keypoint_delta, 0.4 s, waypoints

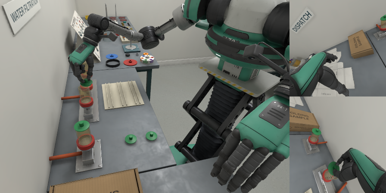R -223 378 611, 0 100 0, -65 0 -76, 2, tips 15 34 124, 16 60 125, 7 43 68, -10 41 61, -21 40 55. L 190 298 207, -1 100 -1, 82 1 57, 96, tips 15 12 123, 21 -106 124, 4 -106 125, -13 -107 122, -28 -104 102. Camera 585, 2 60 80, 100 -3 0

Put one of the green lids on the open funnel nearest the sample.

R479510515496501498501501506t500502500i500498499m500500501r500500500l501499500 L500500500
